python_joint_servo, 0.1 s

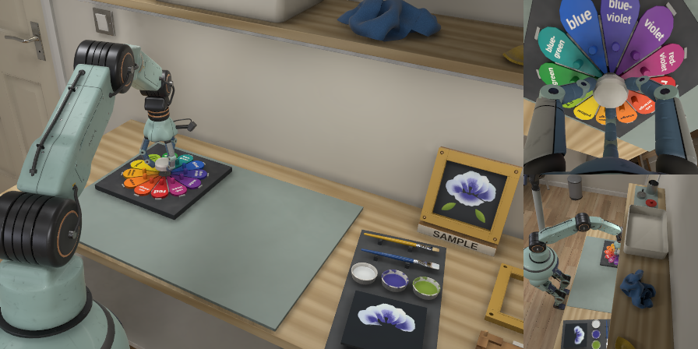R joints -22 52 66 -4 55 -163, 579 235 75, 1 0 -100, -99 -12 0, 47, tips 0 -32 146, 27 16 146, -27 15 146. Torso joints 282. Base. Camera -471 -698 912, 73 42 -54, 50 -86 1
arm.servo_j([-0.377, 0.904, 1.147, -0.066, 0.968, -2.854])
arm.gripper.move(0.047)
arm.move_thumb(0.000, -0.032, 0.146)
arm.move_index(0.027, 0.016, 0.146)
arm.move_middle(-0.027, 0.015, 0.146)
torso.move(0.282)
base.move(0.000, 0.000, 0.000)

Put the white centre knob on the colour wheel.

arm.servo_j([-0.378, 0.906, 1.147, -0.065, 0.960, -2.851])
arm.gripper.move(0.032)
arm.move_thumb(0.000, -0.020, 0.142)
arm.move_index(0.012, 0.007, 0.140)
arm.move_middle(-0.012, 0.007, 0.140)
